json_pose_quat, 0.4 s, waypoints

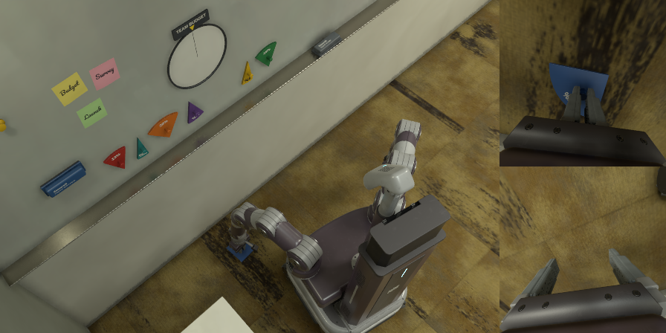R 296 -458 222, 0 0 -100, 0 100 0, 94. L 399 308 41, 0 1 -100, -30 95 0, 13. Base. Camera -430 583 2237, 47 -21 -86, -49 -87 -6
{"right": {"position": [0.296, -0.458, 0.222], "rotation": [0.001, 0.000, -1.000, -0.001], "gripper": 0.094}, "left": {"position": [0.399, 0.308, 0.041], "rotation": [0.001, -0.151, 0.988, 0.003], "gripper": 0.013}, "base": [0.000, 0.000, 0.000]}

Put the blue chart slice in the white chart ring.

{"left": {"position": [0.390, 0.307, 0.158], "rotation": [-0.001, -0.158, 0.987, 0.003], "gripper": 0.000}}
